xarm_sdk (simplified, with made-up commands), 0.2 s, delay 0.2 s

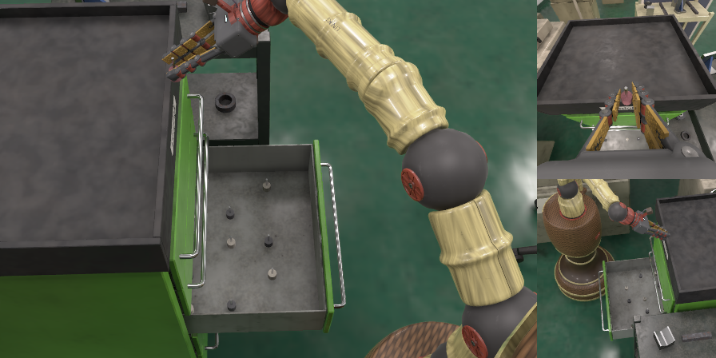R 741 -206 731, 64 42 -64, 55 -84 0, 23. Camera 181 397 1617, 27 -46 -85, -86 -52 0
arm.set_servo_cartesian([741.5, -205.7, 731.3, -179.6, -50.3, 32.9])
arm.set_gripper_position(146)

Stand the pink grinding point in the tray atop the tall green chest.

arm.set_servo_cartesian([826.9, -163.6, 718.5, -180.0, -50.9, 32.9])
arm.set_gripper_position(116)
